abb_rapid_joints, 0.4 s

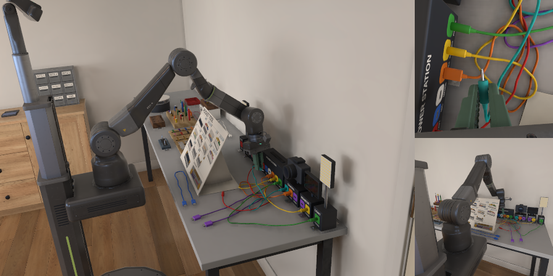R joints 4 58 69 -10 51 79, 669 -135 892, 4 -14 -99, -97 -23 0, 11. Torso joints 513. Base. Camera 25 -1458 1619, 28 89 -37, 94 -33 -7
MoveAbsJ [3.7,58.3,68.8,-10.4,50.6,79.2], vmax, fine, tool0;
g_MoveTo 10.6;
Set_torso [513.4];
Set_base [0.0,0.0,0.0];

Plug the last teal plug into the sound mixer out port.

MoveAbsJ [-3.3,58.6,70.8,-9.1,43.9,50.5], vmax, fine, tool0;
g_MoveTo 0.2;
Set_base [-0.1,0.0,0.0];
